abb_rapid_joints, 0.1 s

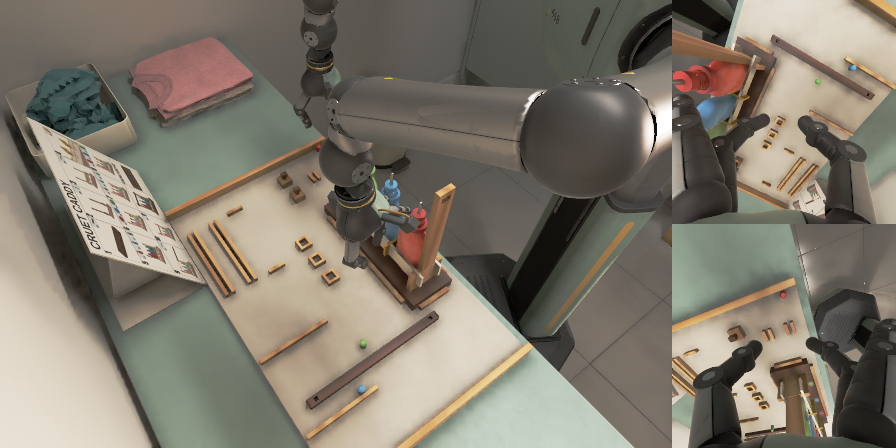R joints 97 32 -118 93 -64 4 -45, 551 -196 155, 1 1 -100, -96 -28 -1, 51, tips 0 -35 145, 23 100 132, 0 34 147, -23 102 129. L joints 115 38 -129 104 -68 23 25, 486 250 241, -18 -1 -98, 57 81 -11, 32, tips 0 26 145, 23 -98 133, 0 -24 146, -23 -102 129. Torso joints 843. Base. Camera 569 718 949, -3 -60 -80, -100 7 -1
T_ROB_R: MoveAbsJ [97.3,32.1,-118.5,93.5,-64.4,4.3,-45.1], vmax, fine, tool0;
T_ROB_R: g_MoveTo 50.7;
T_ROB_R: Set_thumb [0.0,-34.9,145.0];
T_ROB_R: Set_index [23.0,99.9,131.6];
T_ROB_R: Set_middle [0.0,33.5,146.7];
T_ROB_R: Set_ring [-23.0,102.4,128.9];
T_ROB_L: MoveAbsJ [115.2,38.1,-129.2,103.9,-67.9,22.9,25.3], vmax, fine, tool0;
T_ROB_L: g_MoveTo 32.2;
T_ROB_L: Set_thumb [0.0,25.7,145.2];
T_ROB_L: Set_index [23.0,-97.8,133.5];
T_ROB_L: Set_middle [0.0,-24.3,146.2];
T_ROB_L: Set_ring [-23.0,-102.4,129.4];
Set_torso [843.4];
Set_base [0.0,0.0,0.0];

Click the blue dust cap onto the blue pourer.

T_ROB_R: MoveAbsJ [97.2,32.1,-118.5,93.4,-64.3,4.2,-45.1], vmax, fine, tool0;
T_ROB_R: g_MoveTo 51.4;
T_ROB_R: Set_thumb [0.0,-35.3,145.0];
T_ROB_R: Set_index [23.0,103.1,128.5];
T_ROB_R: Set_middle [0.0,34.1,146.7];
T_ROB_R: Set_ring [-23.0,102.5,128.8];
T_ROB_L: MoveAbsJ [108.5,44.2,-127.1,100.8,-66.3,16.1,14.6], vmax, fine, tool0;
T_ROB_L: g_MoveTo 32.0;
T_ROB_L: Set_thumb [0.0,25.5,145.3];
T_ROB_L: Set_index [23.0,-101.7,130.0];
T_ROB_L: Set_middle [0.0,-24.2,146.3];
T_ROB_L: Set_ring [-23.0,-102.5,129.7];
Set_torso [844.6];
